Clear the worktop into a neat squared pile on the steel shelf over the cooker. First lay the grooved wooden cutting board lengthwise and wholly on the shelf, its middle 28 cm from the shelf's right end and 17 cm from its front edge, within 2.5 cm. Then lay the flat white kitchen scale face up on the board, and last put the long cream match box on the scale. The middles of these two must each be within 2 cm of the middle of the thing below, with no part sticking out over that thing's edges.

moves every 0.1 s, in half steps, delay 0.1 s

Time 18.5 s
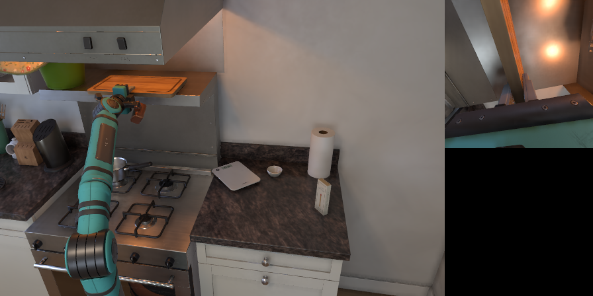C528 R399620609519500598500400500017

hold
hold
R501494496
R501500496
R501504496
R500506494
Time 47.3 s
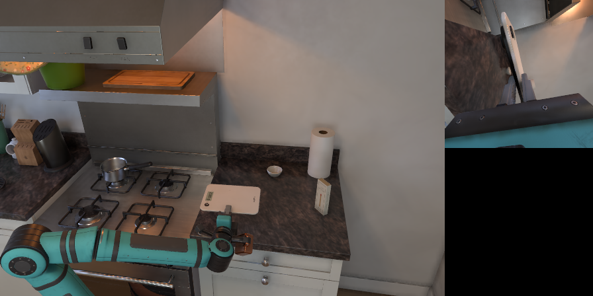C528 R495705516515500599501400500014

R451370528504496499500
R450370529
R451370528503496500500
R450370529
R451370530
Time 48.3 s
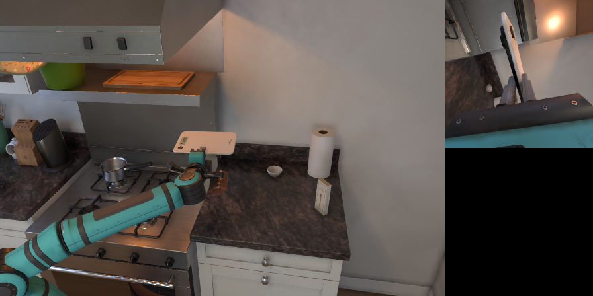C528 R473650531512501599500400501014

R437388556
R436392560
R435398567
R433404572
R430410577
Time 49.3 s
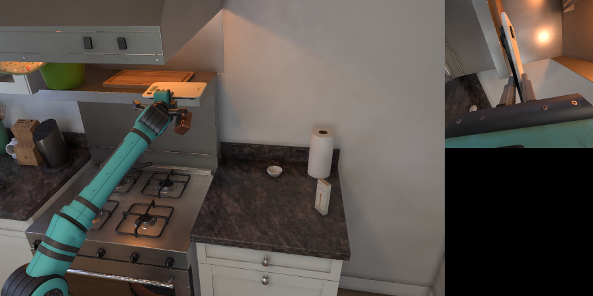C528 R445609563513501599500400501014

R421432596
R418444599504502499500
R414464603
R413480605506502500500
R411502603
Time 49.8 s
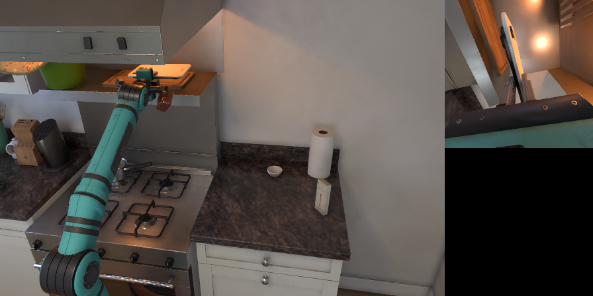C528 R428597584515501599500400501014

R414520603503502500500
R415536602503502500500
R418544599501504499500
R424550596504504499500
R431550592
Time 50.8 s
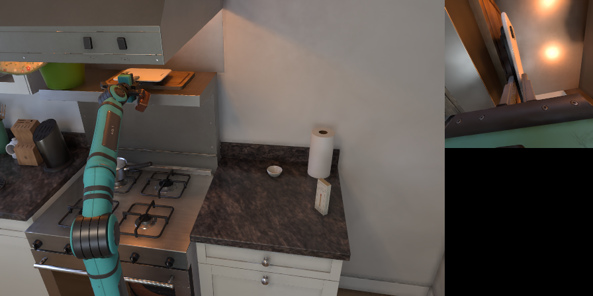C528 R402614624519500598501400500014

hold
hold
hold
hold
hold
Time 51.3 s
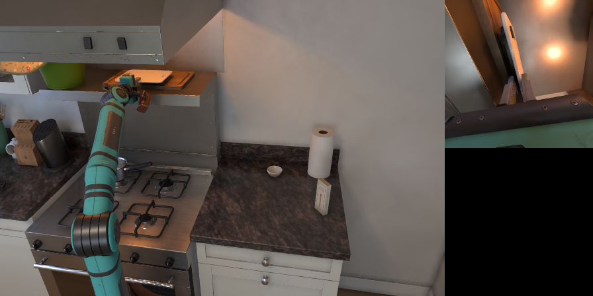C528 R402616626519500598501400500014

R501494496
R503492494
hold
hold
hold
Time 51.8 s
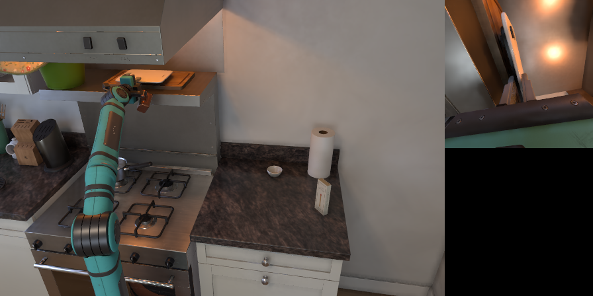C528 R403616626519500598501400500014

R499500496
R499508496
R499512496
R500512494
hold
R501502496500500500514
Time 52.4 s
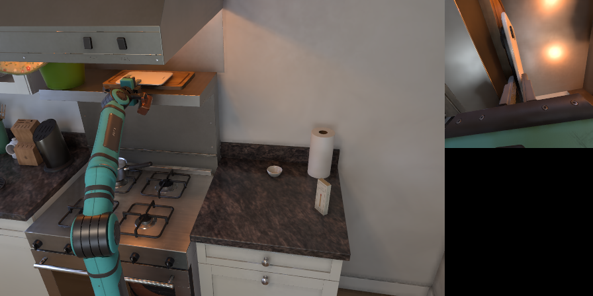C528 R402619626519500598500400500014

hold
R500500497
hold
R500502497497500500500
R500500494486502503500
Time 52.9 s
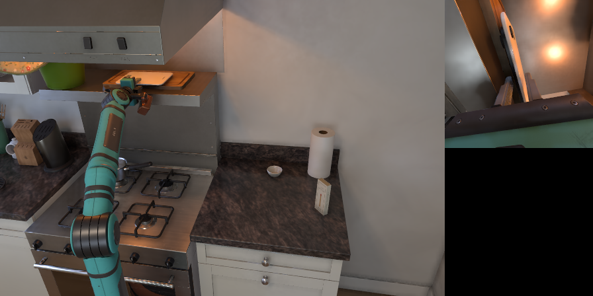C528 R403618626519500598500400500027

R500500492473502505500
R498500487462500508500
R496498487456500511500
R496496487453500511500
R494494489455500509500
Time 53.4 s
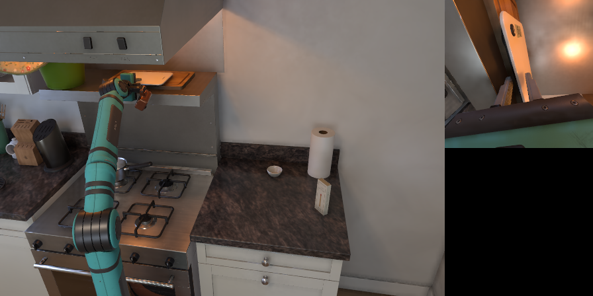C528 R403619625519524595505403523028

R497490492466498506500
R499484499479498505500
R502480507
R503478517
R506484528
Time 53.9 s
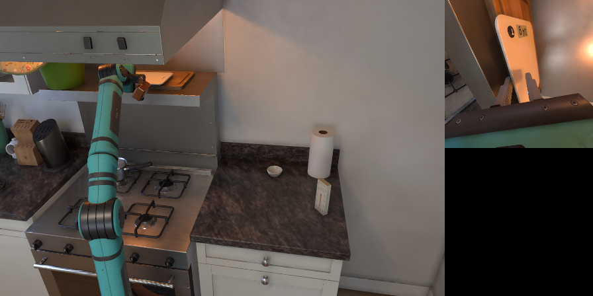C528 R402617625517543588509410542028

R508490538
R509496545
R509496545
R509496542
R508494535
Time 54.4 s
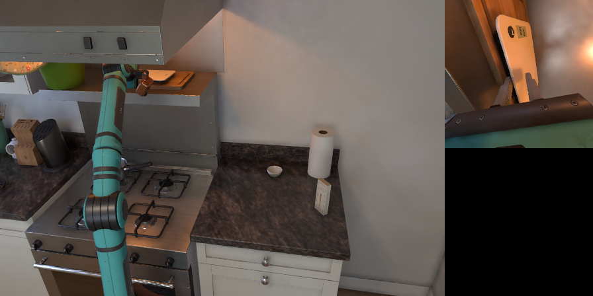C528 R404616634517543588509410543028

R506498523
R501498504
R498498484
R492496470
R491496461
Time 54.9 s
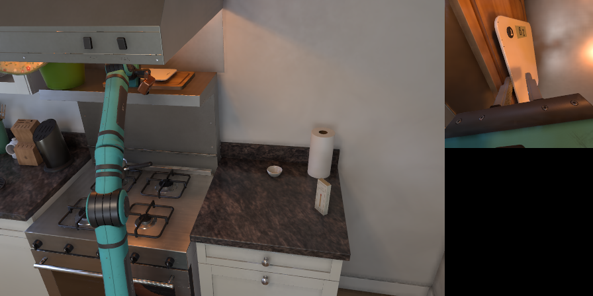C528 R405616637517543589509410542027

R489492453
R488484441
R486474431
R485464421
R483462420
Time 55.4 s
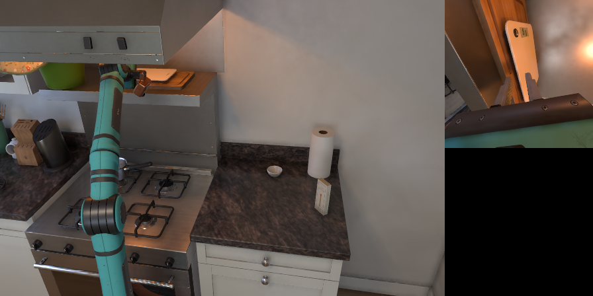C528 R403613626518543589509410542028

R486466434
R489476453
R495484473
hold
hold
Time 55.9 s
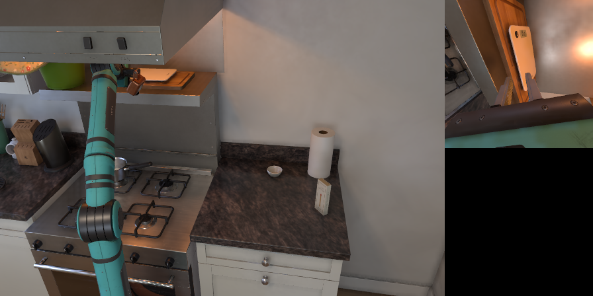C528 R401608615517543589509410542028

hold
hold
hold
R497498494
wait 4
R497496475500498497500
R498498448500496494503
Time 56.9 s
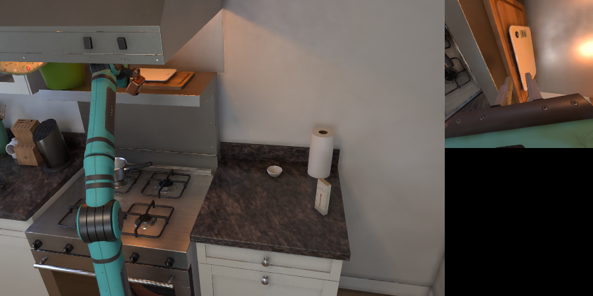C528 R400608615517543589509410542028

R503498411503494489500
R515504389503492486500
R544520395503490483500
R575536411501488482505
R599548432503488480500
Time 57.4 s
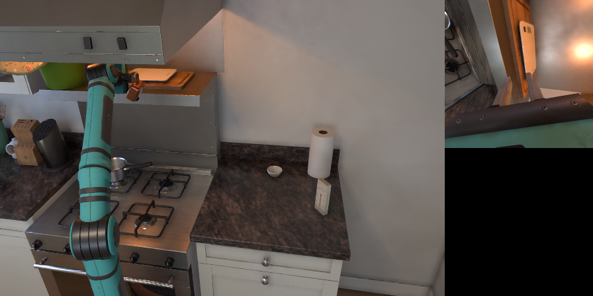C528 R403609598516540590499409541031

R609552439503488480500
R611552440503490480500
R611552440503490480505
R611552443503490480500
R612552445503490480500
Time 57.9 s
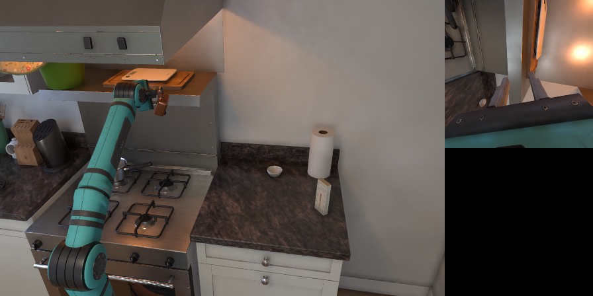C528 R426621585513536592482409538041

R611552446503490480500
R611552446501492479505
R609552445501492479500
R612552445501490479500
R612554445503490480500
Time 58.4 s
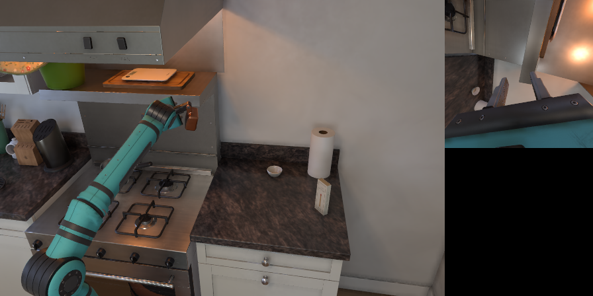C528 R451632573511532594465413534046

R611552446503490480504
R609552445503490480500
R611552446503490480500
R611554446503490480500
R611554446503490480505
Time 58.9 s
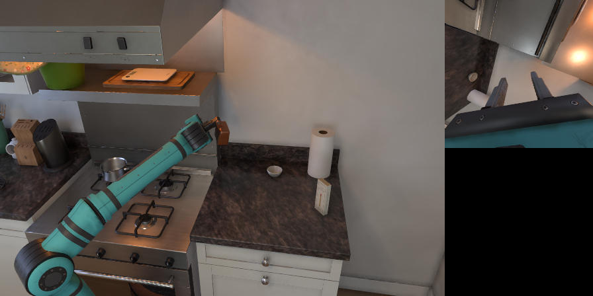C528 R476645561507528596450418528050

R610554447501488479500
R611554446501488479500
R612554447501488482500
R611554446501490482505
R610554447503490480500
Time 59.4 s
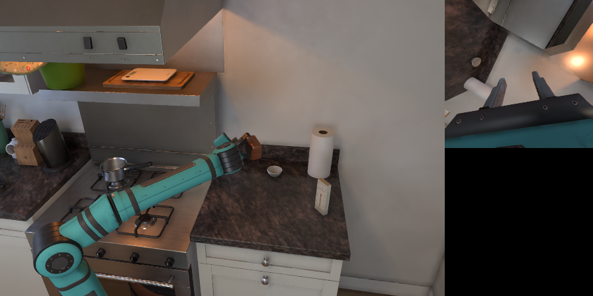C528 R501657549503526597435427521055

R610554447503490480500
R610554447503488480500
R610554447503488480505
R610556453503488480500
R610558459504486479500
